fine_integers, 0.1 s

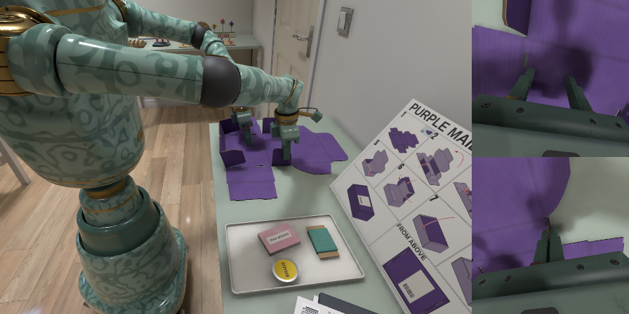R 588 -35 45, 9 0 -100, -3 -100 0, 2. L 493 130 16, 19 -1 -98, -4 -100 0, 56. Base. Camera 374 -680 505, 7 81 -58, 100 -9 -1
58803,-3470,4527,-31354,416,-1457,203,49276,13024,1625,31223,-666,2956,5553,0,0,0

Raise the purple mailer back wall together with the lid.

58363,-3358,4875,-31415,275,-1350,31,49190,13181,377,31202,-706,2865,5563,1,3,1
